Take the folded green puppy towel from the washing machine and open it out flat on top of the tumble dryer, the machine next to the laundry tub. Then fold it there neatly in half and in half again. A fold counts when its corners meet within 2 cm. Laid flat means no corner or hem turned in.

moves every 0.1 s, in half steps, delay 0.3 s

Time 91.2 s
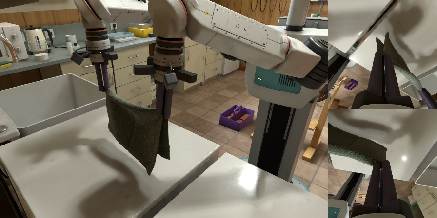C528 R451573421500600500404500472009e504522503 L499573374490599498404490472009e598543389

hold
hold
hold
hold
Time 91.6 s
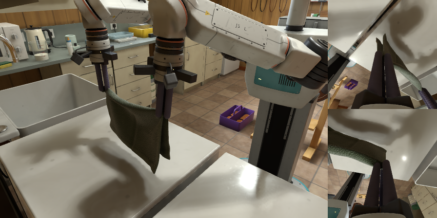C528 R451573421500600500404500472009e504522503 L499573374490599498404490472009e598543389

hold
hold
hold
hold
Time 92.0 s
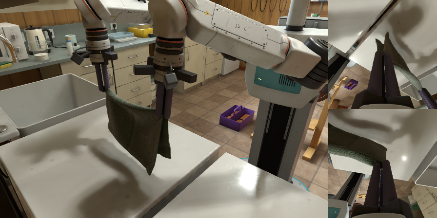C528 R451573421500600500404500472009e504522503 L499573374490599498404490472009e598543389

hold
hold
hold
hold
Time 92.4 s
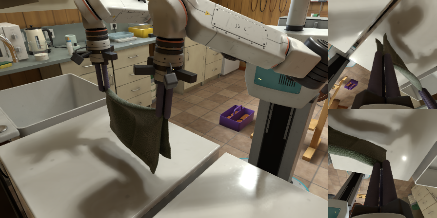C528 R451573421500600500404500472009e504522503 L499573374490599498404490472009e598543389

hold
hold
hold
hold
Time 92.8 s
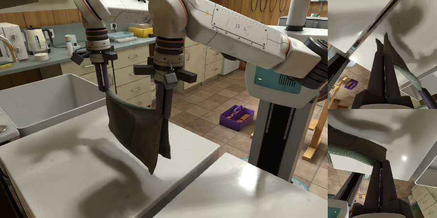C528 R451573421500600500404500472009e504522503 L499573374490599498404490472009e598543389

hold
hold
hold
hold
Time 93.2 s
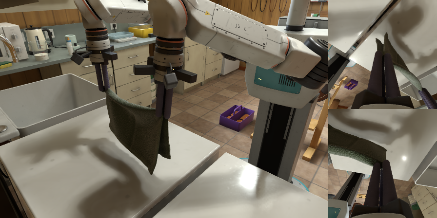C528 R451573421500600500404500472009e504522503 L499573374490599498404490472009e598543389

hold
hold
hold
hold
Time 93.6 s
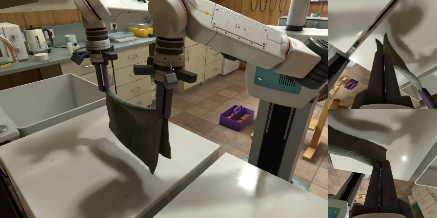C528 R451573421500600500404500472009e504522503 L499573374490599498404490472009e598543389

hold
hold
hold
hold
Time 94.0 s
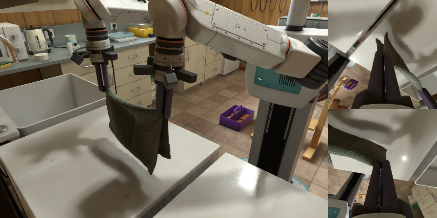C528 R451573421500600500404500472009e504522503 L499573374490599498404490472009e598543389

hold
R514510513 L518512513502500495500
R528526526 L530526527503500488500
R538534537 L538536537501500487500
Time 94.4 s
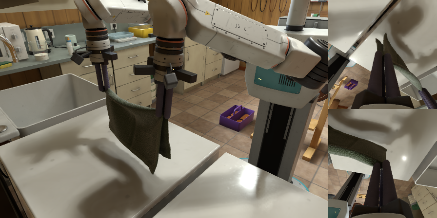C528 R451573421500600500404500472009e504522503 L499573374490599498404490472009e598543389

R544538544 L546538545502500490500e517536468
R548540548 L549542546503500493500
R547538546 L549540546
R547538546e491520555 L549540546
